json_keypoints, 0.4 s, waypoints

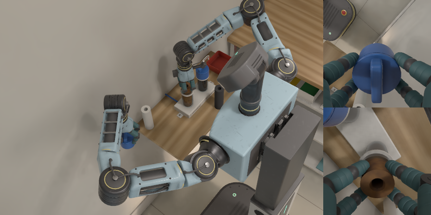R 435 -132 978, 0 0 -100, -83 56 0, 18, tips 19 -17 130, 19 18 131, -19 17 130, -19 -17 130. L 422 246 1065, 0 0 -100, 76 65 0, 41, tips 19 28 131, 19 -30 131, -19 -29 131, -19 28 131. Base. Camera -308 690 2407, 43 -38 -82, -76 -65 -10
{"right": {"points": [435.3, -132.0, 1098.4, 451.1, -142.2, 978.4, 419.4, -120.9, 978.4], "thumb": [19.1, -16.8, 130.1], "index": [18.6, 17.6, 130.7], "middle": [-18.6, 17.2, 130.5], "ring": [-18.6, -16.8, 130.5]}, "left": {"points": [422.6, 245.7, 1184.9, 445.6, 266.0, 1064.9, 398.8, 226.3, 1064.9], "thumb": [19.4, 28.0, 130.5], "index": [18.6, -29.6, 130.8], "middle": [-18.6, -29.2, 130.8], "ring": [-18.6, 28.4, 130.9]}, "base": [0.0, 0.0, 0.000]}

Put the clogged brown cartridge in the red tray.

{"right": {"points": [434.9, -132.0, 1110.5, 444.4, -138.0, 990.5, 425.4, -125.2, 990.6], "thumb": [18.8, -8.8, 127.9], "index": [18.6, 5.2, 126.0], "middle": [-18.6, 4.9, 125.9], "ring": [-18.6, -4.7, 126.0]}, "left": {"points": [422.4, 245.8, 1185.1, 439.8, 261.2, 1065.1, 404.3, 231.1, 1065.1], "thumb": [18.7, 13.8, 127.0], "index": [20.6, -6.6, 123.8], "middle": [-16.6, -6.2, 123.8], "ring": [-16.6, 5.4, 123.9]}, "base": [0.0, 0.2, 0.000]}
